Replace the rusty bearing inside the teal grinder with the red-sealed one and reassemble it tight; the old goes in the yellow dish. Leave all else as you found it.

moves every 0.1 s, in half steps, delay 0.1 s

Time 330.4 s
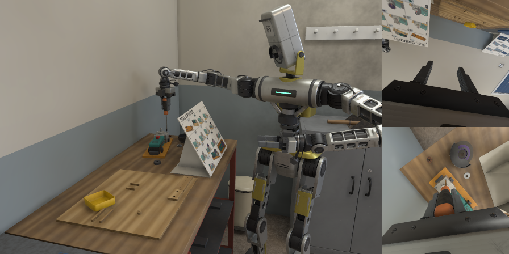C516 R459597689500600501590500456029e528555704 L561594530401500515485500401060e684577506

R500498500500388500500
R499500502500384500500
R500500500500382500500e502502501
R500500500500382500500
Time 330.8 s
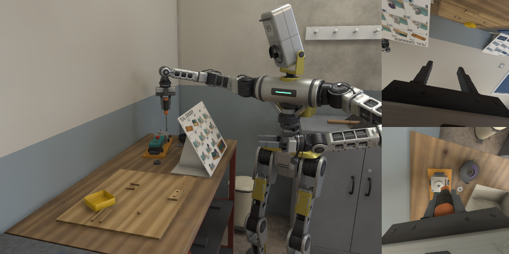C516 R459597689500600501596500529029e528555704 L561594530401500515485500401060e684577506

R500500500500382500500
R500500500500384500500
R501498498499384502500e503504502
R499498497499382502500
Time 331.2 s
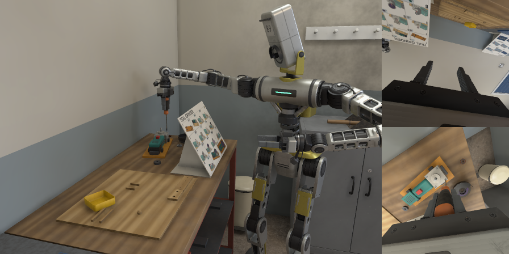C516 R459597689499600500529500596029e529555704 L561594530401500515485500401060e684577506

R500500500500382500500
R500500500500382500500e494502498
R500500500500382500500
R500500500500384500500
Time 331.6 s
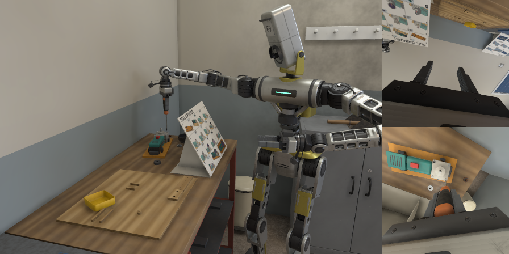C516 R459597689499600499445501583029e528555704 L561594530401500515485500401060e684577506

R500500500500384500500e498502499
R500498500500382500500
R500500500500382500500
R501500498500382500500e498498499
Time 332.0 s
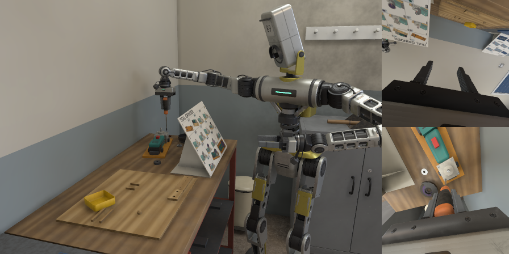C516 R459597689500600499401500511029e528555704 L561594530401500515485500401060e684577506

R500500500500382500500
R502500501500382500500e494504498
R502500501500384500500
R500500500500392500500
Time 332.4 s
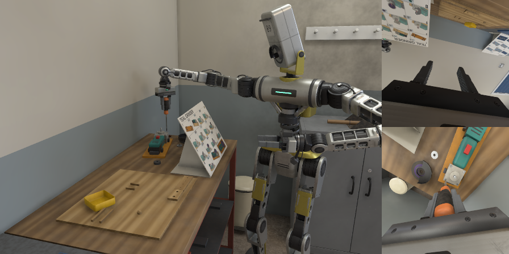C516 R459597689501600499428500431029e528555704 L561594530401500515485500401060e684577506

R500508500501432498500
R500516500500482500500
R500514500500544500500e502506501
R500506500500592500500e502508501
